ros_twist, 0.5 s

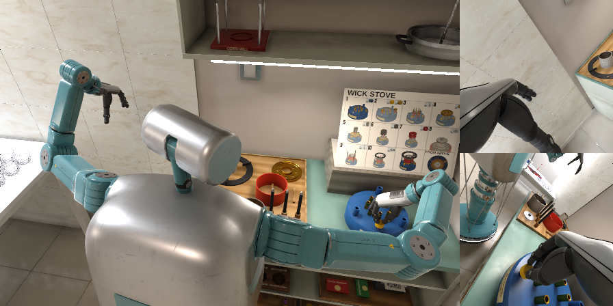R 429 -514 109, 1 0 -100, 15 99 0, 5, tips 15 35 125, 24 56 125, 6 55 124. L 429 451 356, 0 0 -100, -100 0 0, 96, tips 15 12 123, 21 -106 124, 4 -106 125. Base. Camera -368 -271 940, 74 26 -62, 32 -95 -2

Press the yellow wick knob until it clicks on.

right_twist: {linear: {x: 0.001, y: -0.001, z: 0.018}, angular: {x: -0.01, y: 0.00, z: 0.00}}
right_gripper: {position: 0.002}
right_thumb: {thumb_x: 0.000, thumb_y: 0.003, thumb_z: -0.002}
right_index: {index_x: -0.002, index_y: -0.001, index_z: 0.000}
right_middle: {middle_x: -0.001, middle_y: 0.002, middle_z: 0.001}
left_twist: {linear: {x: 0.000, y: 0.000, z: 0.000}, angular: {x: 0.00, y: 0.00, z: 0.00}}
left_gripper: {position: 0.096}
left_thumb: {thumb_x: 0.000, thumb_y: 0.000, thumb_z: 0.000}
left_index: {index_x: 0.000, index_y: 0.000, index_z: 0.000}
left_middle: {middle_x: 0.000, middle_y: 0.000, middle_z: 0.000}
cmd_vel: {linear: {x: 0.000, y: 0.000}, angular: {z: 0.000}}
